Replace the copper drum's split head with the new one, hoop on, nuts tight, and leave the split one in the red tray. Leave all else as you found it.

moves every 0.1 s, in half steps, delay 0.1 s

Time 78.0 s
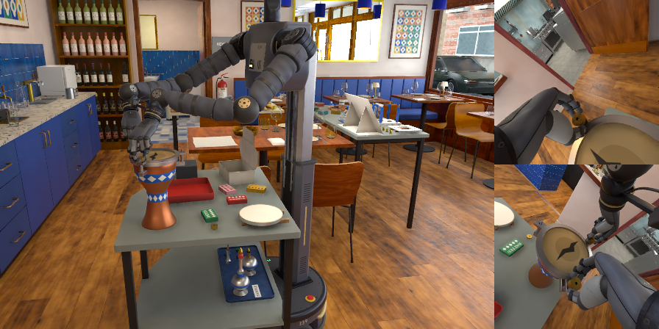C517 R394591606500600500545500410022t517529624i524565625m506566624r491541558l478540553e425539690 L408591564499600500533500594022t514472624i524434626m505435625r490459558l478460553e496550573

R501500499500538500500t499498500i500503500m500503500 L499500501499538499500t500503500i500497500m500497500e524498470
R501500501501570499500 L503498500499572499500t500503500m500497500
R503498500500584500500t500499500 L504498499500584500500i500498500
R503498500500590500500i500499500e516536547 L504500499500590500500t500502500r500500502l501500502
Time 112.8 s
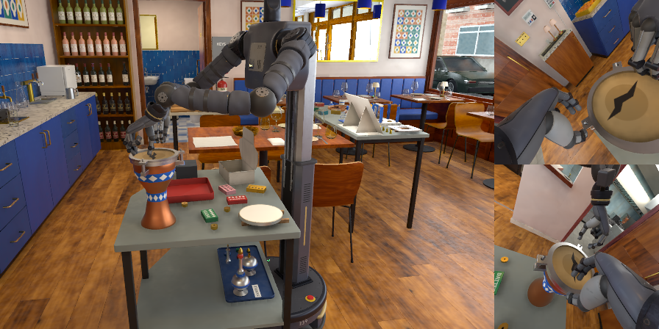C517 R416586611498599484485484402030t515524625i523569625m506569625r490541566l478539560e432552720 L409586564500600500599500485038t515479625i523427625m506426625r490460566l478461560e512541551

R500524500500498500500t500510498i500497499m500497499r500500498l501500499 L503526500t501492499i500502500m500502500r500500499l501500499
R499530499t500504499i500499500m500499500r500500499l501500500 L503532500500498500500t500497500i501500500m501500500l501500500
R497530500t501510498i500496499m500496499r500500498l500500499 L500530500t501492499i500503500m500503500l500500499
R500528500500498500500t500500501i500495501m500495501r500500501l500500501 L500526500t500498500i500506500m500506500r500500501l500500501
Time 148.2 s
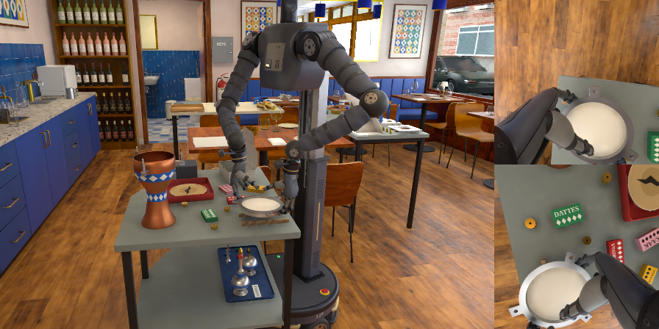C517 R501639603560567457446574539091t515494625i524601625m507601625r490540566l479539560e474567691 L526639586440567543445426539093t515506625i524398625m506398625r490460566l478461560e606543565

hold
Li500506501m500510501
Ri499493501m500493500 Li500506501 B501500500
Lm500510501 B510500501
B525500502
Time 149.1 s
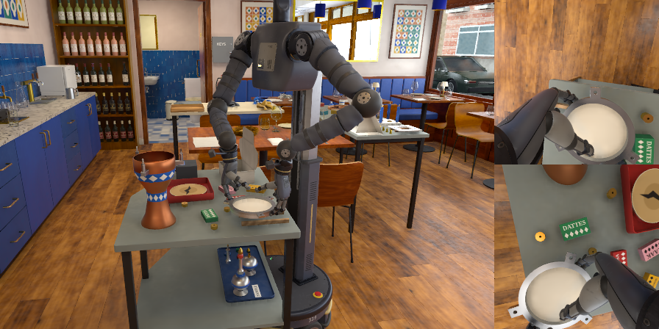C517 R488639594561567458445574539090t515494625i524599625m506600625r490540566l479539560e459567680 L513639577440568542444426539090t515506625i524401626m506400625r490460566l478461560e592543556

hold
Lm501510500
hold
hold
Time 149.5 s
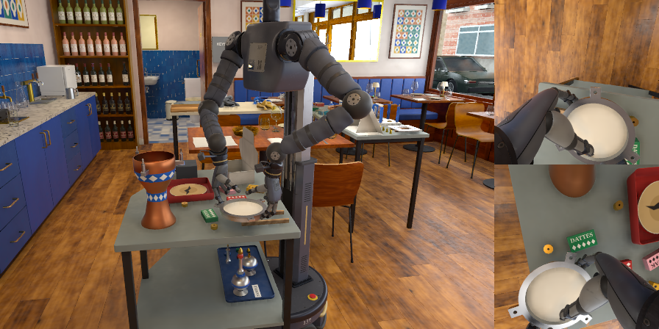C517 R485639593561567458445574539090t515494625i524599625m506600625r490540566l479539560e457567680 L511639575440568542445426539090t515506625i524401626m506401625r490460566l478461560e590543555

Li499504500
L482502501
Ri499493501m500493501
Li499503501
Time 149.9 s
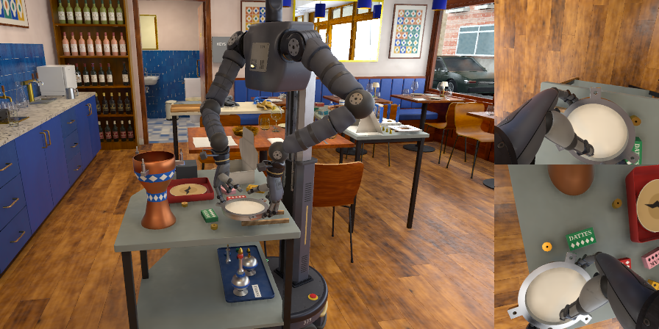C517 R485639592561567458445574539090t515494625i524599625m506600625r490540566l479539560e457567679 L510639575440568542444426539089t515506625i524402625m507401625r490460566l478461560e591543555

Li499502501m500509501
hold
hold
hold
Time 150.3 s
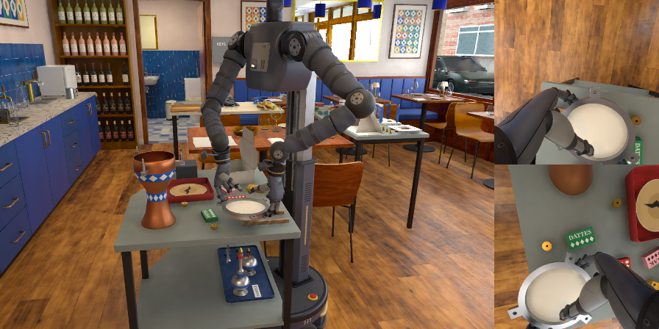C517 R486639593561567458445574539089t515494625i523599625m506599625r490540566l479539560e457567679 L511639575439568542445426539091t515506625i524401625m507400625r490460566l478461560e591543555

hold
Ri500495502
R512492495 L490494507
R503480492497500497500m500494500 L481480503504502504500
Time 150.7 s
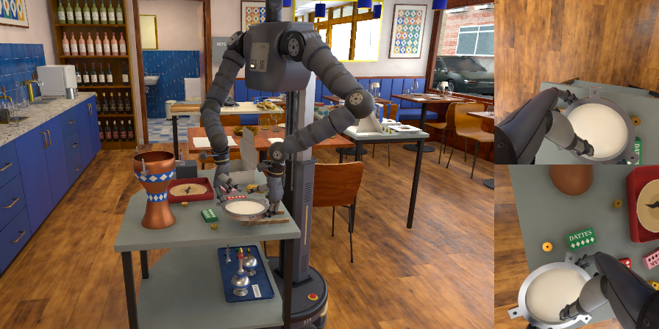C517 R485639592561567458445574539090t515494625i524599626m506599625r490540566l479539560e457567679 L511639575439568542445426539091t515506625i524401625m506400625r490460566l478461560e591543555

R492462488497502497500 L472462499503504503500
R482436486497506497500i499494501 L459438494503506503500
R477416486497508497500 L450418489503508503500
R471404486496508496500e465478500 L445404488503510506500
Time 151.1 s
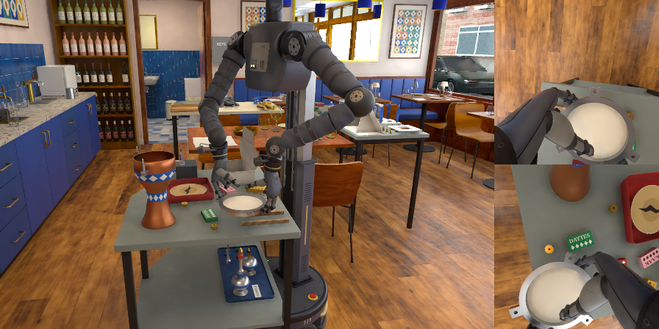C517 R481629591559568456446574541090t515494625i524599626m506599625r490540566l479539560e453565680 L506629573441568544445427540091t515506625i524401625m506400625r490460566l478461560e589539551

R470400484497508494500i500494500e462474497 L444398489503510506500
R467398484499508496500e465474491 L444396489504508504500
R467396481497508497500e469474487 L443398487503508503500
R466398480496508496500e472470485 L441398486503510503500m500510500
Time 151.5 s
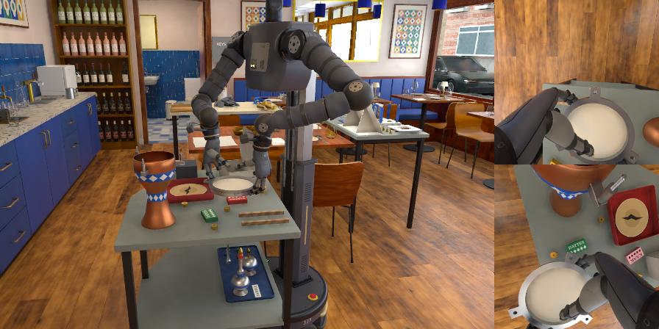C517 R474612589557568453449574544090t515494625i524599625m506599625r490540566l479539560e446561680 L497611570444568547448426543091t515506625i524401625m506400625r490460566l478461560e586535547

R463400480496508496500e473468482 L438400486504510504500
R458402481497508497500m501494501e473466482 L434404487504510504500
R451406485497508497500i499494502e471464483 L430408491504510504500m500511501
R444414492496508496500e471464492 L421414496504512504500
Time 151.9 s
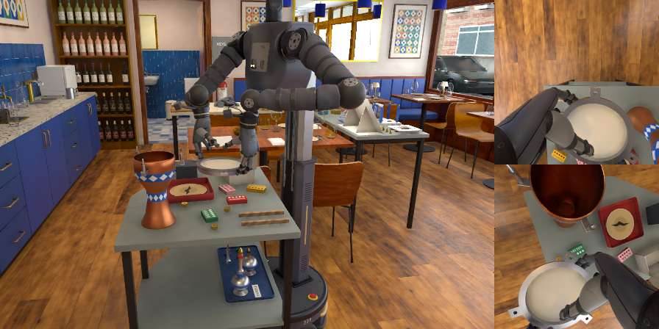C517 R464591586553568449452574547090t515494625i524599625m506600625r490540566l479539560e440554676 L486591565447568551451427546091t515506625i524401625m506400625r490460566l478461560e578533543

R435424500496510496500e457454504 L412422504503512503500
R426436511497510497500e451452518 L400436515503512503500
R417448522497512497500m500493502e446450533 L393450528504514502500
R414466533496512496500e450458546 L388466537504514502500
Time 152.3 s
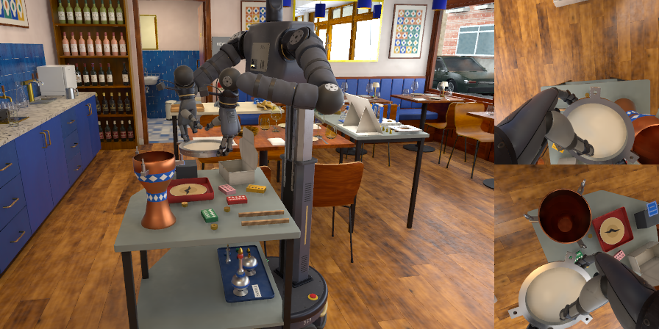C517 R447574588549568445456574551091t515494625i524600625m507600625r490540566l479539560e428541679 L467573565452568556455427551091t515506625i523401625m506400625r490460566l478461560e552539541

R413480538494512497500i499493501m500492501e462474553 L388482543504512504500
R414494543496512498500i499492501 L390496549504512504500
R416504544497512497500 L393504552503514503500
R423512540497512497500m500492501 L399510549503514503500
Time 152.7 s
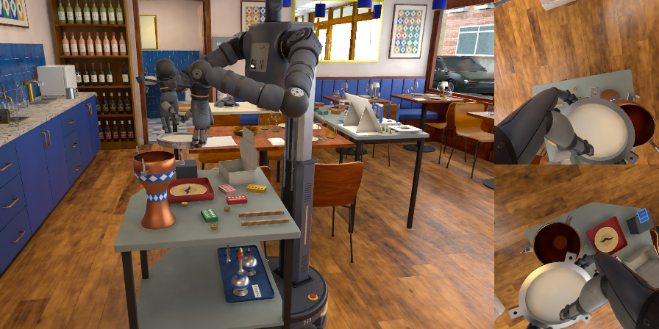C517 R427571597543567440462574555090t515494625i524599625m507599625r490540566l479539560e421537691 L444571573458568560459426554091t515506625i523401625m506400625r490460566l478461560e528541547

R430514534496510498500 L407514544503512503500m500512501
R449512522496508498500 L428514533504510504500
R468510510496506498500 L451510523m500512500
R489506499i499494502 L474504516504504504500
